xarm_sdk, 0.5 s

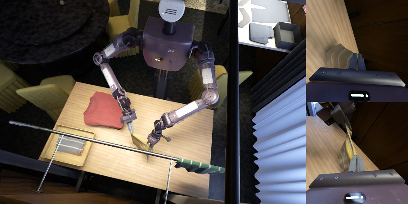R 552 -124 1046, 77 43 -48, 64 -60 48, 3. L 653 27 1031, 69 -16 -70, 63 -33 70, 3. Base. Camera 905 51 2265, -45 -6 -89, -21 98 4
right.set_servo_cartesian([552.2, -124.3, 1046.3, 135.1, -47.3, 82.9])
right.set_gripper_position(22)
left.set_servo_cartesian([653.3, 27.4, 1030.7, 135.0, -7.3, 69.5])
left.set_gripper_position(21)
base.move(0.0, 0.0, 0.0)

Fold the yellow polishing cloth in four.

right.set_servo_cartesian([510.4, -104.1, 1018.2, 139.4, -47.5, 79.3])
right.set_gripper_position(34)
left.set_servo_cartesian([612.0, 51.3, 1002.3, 137.7, -7.3, 68.9])
left.set_gripper_position(1)
